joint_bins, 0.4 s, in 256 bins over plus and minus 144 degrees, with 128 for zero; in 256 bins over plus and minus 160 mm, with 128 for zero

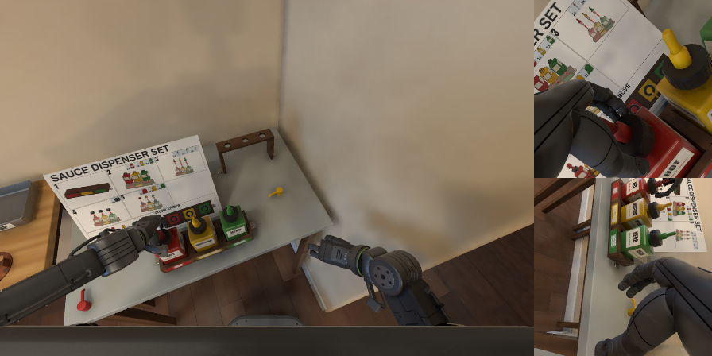R joints -31 23 -6 132 38 -58 -69, 312 -161 151, 40 -11 -91, 26 97 0, 62, tips 12 2 104, 20 77 105, 5 76 105, -8 34 55, -18 33 50. L joints -14 65 -30 126 6 -56 70, 358 295 147, -1 0 -100, -99 -12 1, 54, tips 13 -6 105, 20 -72 106, 5 -72 106, -8 -33 55, -18 -33 50. Torso joints 930. Base. Head 0 55. Camera 123 1 769, 57 0 -82, 0 -100 0

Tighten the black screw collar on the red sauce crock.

128 128 128 128 128 128 128 197 128 128 128 128 128 128 128 128 128 128 128 128 128 128 128 128 128 128 128 128 128 128 126 128 122 128 128 134 128 128 134 128 128 128 128 128 128 128 128 128 128 128 128 128
